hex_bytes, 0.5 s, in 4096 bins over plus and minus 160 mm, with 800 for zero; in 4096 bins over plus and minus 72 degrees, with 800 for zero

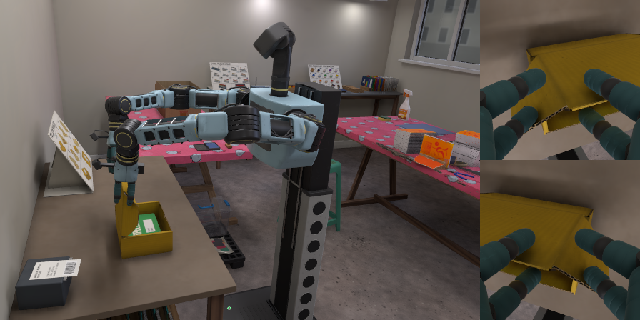R -396 513 1254, 3 95 -30, -47 28 84, 30, tips 19 -27 130, 19 19 128, -19 28 130, -19 -24 130. L -317 513 1050, -18 95 24, -23 -28 93, 28, tips 18 26 130, 19 -18 129, -19 -27 130, -19 24 129. Base. Camera 729, 2 34 94, 100 -6 0

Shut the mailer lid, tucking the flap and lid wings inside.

7437CB82E8978049EB84D8007FE80B80083480E80087681480079981073F81E82A76F8056107F580082E80B8007BF81580078081C80087B819800800800
